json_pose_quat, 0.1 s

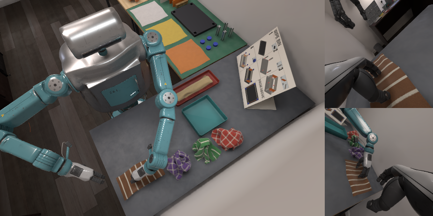R 475 -297 933, 14 10 -98, 80 57 18, 59, tips 15 10 124, 21 84 125, 4 84 125. L 557 -128 784, 0 -1 -100, 1 100 -1, 56, tips 15 -12 124, 21 -83 126, 4 -83 125. Base. Camera 719 -42 1781, -40 19 -90, 52 86 -5
{"right": {"position": [0.475, -0.297, 0.933], "rotation": [0.040, 0.457, 0.885, 0.078], "gripper": 0.059, "thumb": [0.015, 0.010, 0.124], "index": [0.021, 0.084, 0.125], "middle": [0.004, 0.084, 0.125]}, "left": {"position": [0.557, -0.128, 0.784], "rotation": [0.001, -0.003, -1.000, 0.007], "gripper": 0.056, "thumb": [0.015, -0.012, 0.124], "index": [0.021, -0.083, 0.126], "middle": [0.004, -0.083, 0.125]}, "base": [0.000, 0.000, 0.000]}

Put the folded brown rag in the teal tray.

{"left": {"position": [0.555, -0.130, 0.785], "gripper": 0.064, "thumb": [0.015, -0.008, 0.124], "index": [0.021, -0.086, 0.126], "middle": [0.004, -0.086, 0.125]}}
